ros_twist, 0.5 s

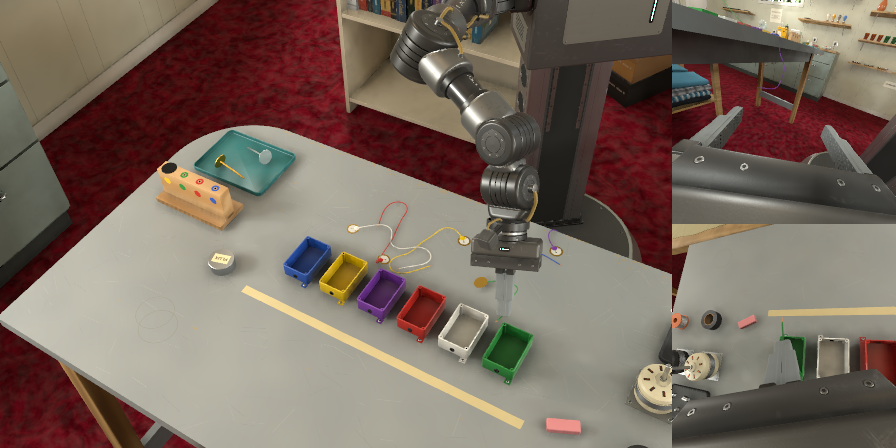R 756 -363 993, 59 -11 -80, -36 -93 -13, 0. L 473 138 745, -14 -98 -13, -99 14 -3, 110. Camera 1514 -609 2062, -68 -2 -73, 7 99 -8

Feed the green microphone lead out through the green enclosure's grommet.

right_twist: {linear: {x: 0.027, y: -0.023, z: -0.111}, angular: {x: 0.12, y: 0.27, z: -0.01}}
right_gripper: {position: 0.000}
left_twist: {linear: {x: 0.000, y: 0.000, z: 0.000}, angular: {x: 0.00, y: 0.00, z: 0.00}}
left_gripper: {position: 0.110}
